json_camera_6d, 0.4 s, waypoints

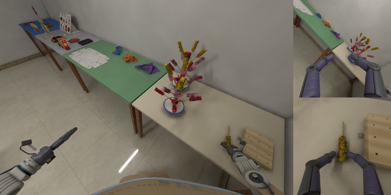R 529 303 715, 35 -6 94, 89 34 -31, 27, tips 0 -23 146, 0 21 146. L -345 156 516, 44 -56 70, 68 -31 -67, 41, tips 0 29 146, 0 -29 147. Base. Head -6 49. Camera 764, 0 -66 -75
{"right": {"position": [0.529, 0.303, 0.715], "rotation": [0.303, -0.938, -0.167, 0.888, 0.342, -0.307], "gripper": 0.027, "thumb": [0.000, -0.023, 0.146], "index": [0.000, 0.021, 0.146]}, "left": {"position": [-0.345, 0.156, 0.516], "rotation": [-0.589, -0.771, -0.242, 0.678, -0.308, -0.668], "gripper": 0.041, "thumb": [0.000, 0.029, 0.146], "index": [0.000, -0.029, 0.147]}, "base": [0.000, 0.000, 0.000], "head": [-0.100, 0.849]}

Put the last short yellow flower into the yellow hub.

{"right": {"position": [0.530, 0.307, 0.723], "rotation": [0.304, -0.938, -0.165, 0.888, 0.342, -0.308], "gripper": 0.008, "thumb": [0.000, -0.019, 0.146], "index": [0.000, 0.018, 0.146]}, "left": {"position": [-0.345, 0.156, 0.516], "rotation": [-0.589, -0.771, -0.241, 0.677, -0.308, -0.669], "gripper": 0.041, "thumb": [0.000, 0.029, 0.146], "index": [0.000, -0.029, 0.147]}, "base": [0.000, 0.000, 0.000], "head": [-0.102, 0.850]}
